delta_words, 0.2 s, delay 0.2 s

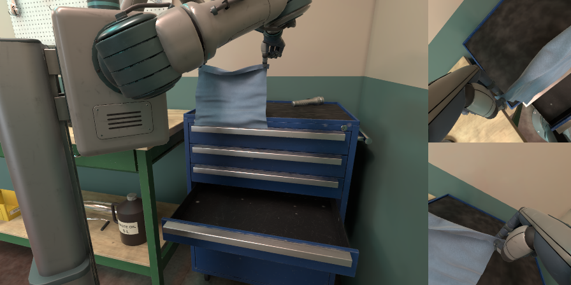R 196 12 1017, -9 94 32, 39 -26 88, 0, tips 15 46 119, 17 59 122, 7 33 70, -8 29 64, -17 31 57. L -57 12 1094, -17 86 -48, -30 -51 -80, 0, tips 14 -45 120, 18 -58 121, 7 -33 70, -8 -29 64, -17 -31 56. Camera 606, -1 30 95, 100 2 0

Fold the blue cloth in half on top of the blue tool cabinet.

R right 18 down 17 away 36 tipaway 3 cw 4 tipright 1t504521489i505471487m500500500r500500499l501500501 L right 27 down 21 away 56 tipaway 10 cw 3 tipright 4t505476487i504528487m500500499r500500499l501500500
